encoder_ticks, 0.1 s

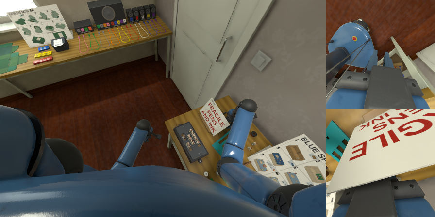R joints 17 13 91 0 -105 -125, 498 -343 818, 0 0 -100, 95 30 0, 26. L joints -10 -11 98 0 -86 79, 356 167 698, 0 0 -100, 93 -36 0, 20. Torso joints 677. Base. Camera 97 12 1586, 50 9 -86, 17 -98 0
2241,2201,3087,2050,855,631,26,1932,1918,3161,2046,1067,2951,20,677,0,0,2048

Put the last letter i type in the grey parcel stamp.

2238,2200,3071,2045,874,627,26,1932,1918,3161,2046,1067,2951,20,677,0,0,2048
